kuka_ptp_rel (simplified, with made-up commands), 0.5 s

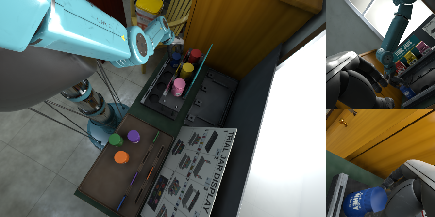R joints 34 -2 -51 42 -15 -53 56, 511 -117 945, -3 -25 -97, 100 -7 -1, 28, tips 15 18 124, 15 77 125, 6 45 63. L joints -26 50 -33 111 2 19 18, 246 141 1079, 42 -51 -75, -48 57 -67, 22, tips 15 -28 125, 21 -65 125, 4 -65 126. Torso joints 609. Base. Camera 85 -481 1578, 27 24 -93, 79 -61 7

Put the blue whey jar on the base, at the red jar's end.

R: PTP_REL {A1 0.39, A2 -0.77, A3 -0.09, A4 -2.54, A5 -0.55, A6 1.57, A7 0.83}
R: GRIP(33.1)
R: SET_thumb({thumb_x -1.2, thumb_y -16.1, thumb_z 2.2})
R: SET_index({index_x -1.1, index_y 14.8, index_z 1.3})
